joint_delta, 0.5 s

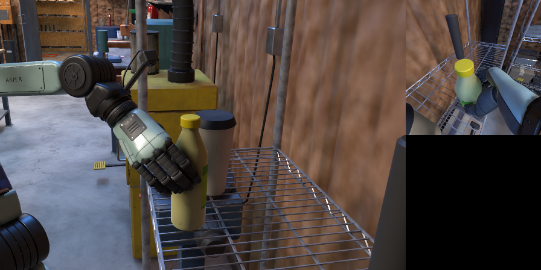R joints 45 -29 15 110 -3 47 66, 370 -154 114, 62 10 -78, 16 -99 0, 55, tips 14 12 124, 22 83 126, 3 82 126, -12 75 122, -28 77 109. Camera 265 -751 404, 21 92 -34, 98 -21 3

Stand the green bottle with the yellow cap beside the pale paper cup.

R490494474459507546476485t503529494i499481498m500489498r500500500l500500500
